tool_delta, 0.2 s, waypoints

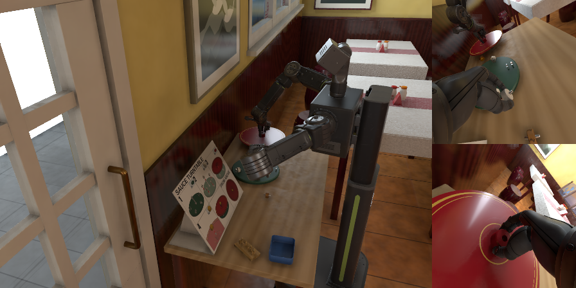R 251 937 1853, 0 100 0, 46 0 89, 31, tips 13 17 104, 21 60 105, 6 61 105, -9 36 47, -18 35 43. L 218 904 1368, 22 97 -5, -7 -3 -100, 11, tips 13 -23 104, 13 -57 105, 5 -37 55, -8 -35 49, -18 -34 44. Base. Camera 994, -1 47 88, 100 3 0

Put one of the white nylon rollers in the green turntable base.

R500500499500500500485t502522494i498489497m499489496r500500500l500500500 L523427508499501514489t501493498i501507498m500500500r500500500l501500500 B500500500
